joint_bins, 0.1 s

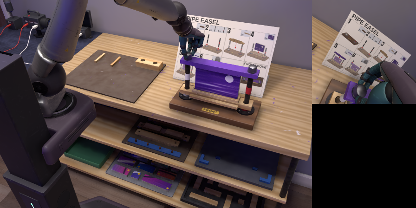R joints 71 31 40 100 -4 22 -26, 506 -298 237, 1 0 -100, 98 -21 1, 20, tips 15 27 124, 24 63 126, 6 61 125, -10 40 58, -21 39 53. Torso joints 757. Base. Camera -499 -653 847, 69 35 -63, 42 -91 -4

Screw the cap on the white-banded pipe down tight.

115 123 113 131 126 123 145 14 128 128 128 128 128 128 128 128 128 128 128 128 128 128 128 128 128 128 128
